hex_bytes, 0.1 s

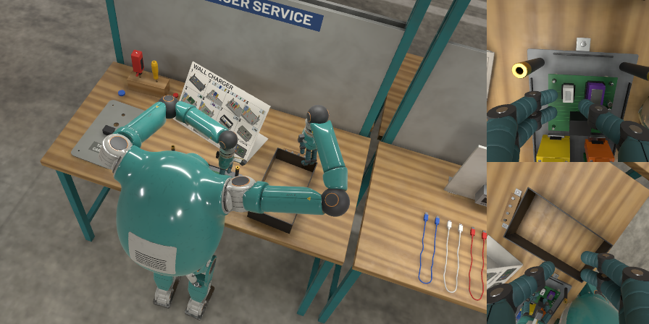R 344 1415 1046, 0 100 1, 24 1 -97, 30, tips 0 -24 146, 12 23 147, -12 23 146. L 52 1648 1106, -1 100 1, -32 1 -95, 24, tips 0 21 146, 12 -20 147, -12 -20 147. Base. Camera 1737, 6 81 58, 100 -8 0

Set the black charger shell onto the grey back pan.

800800800800800800C248008008008008008008008008008007FB772800800800CA6800800800800800800800800800800800800
